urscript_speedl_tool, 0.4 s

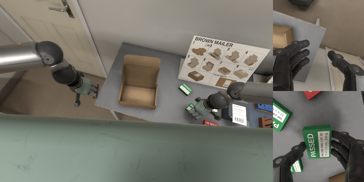R 355 767 217, -7 99 8, -70 0 -71, 51, tips 0 -35 145, 23 34 147, 0 34 147, -23 34 147. L -249 616 269, 2 99 12, -100 1 5, 40, tips 0 30 145, 23 -28 146, 0 -28 147, -23 -28 146. Base. Head 3 66. Camera 822, 0 91 41, 100 0 0

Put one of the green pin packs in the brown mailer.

speedl(in_tool([-0.087, 0.049, -0.184, 0.01, 0.01, 0.25]), a=5) # right
rq_move(182) # right
set_thumb([0.000, 0.000, 0.000]) # right
set_index([0.000, 0.000, 0.000]) # right
set_middle([0.000, 0.000, 0.000]) # right
set_ring([0.000, 0.000, 0.000]) # right
speedl(in_tool([0.001, 0.000, -0.001, 0.00, 0.00, 0.00]), a=5) # left
rq_move(175) # left
set_thumb([0.000, 0.000, 0.000]) # left
set_index([0.000, 0.000, 0.000]) # left
set_middle([0.000, 0.000, 0.000]) # left
set_ring([0.000, 0.000, 0.000]) # left
set_base([0.000, 0.000, 0.000])
set_head([0.00, 0.00])
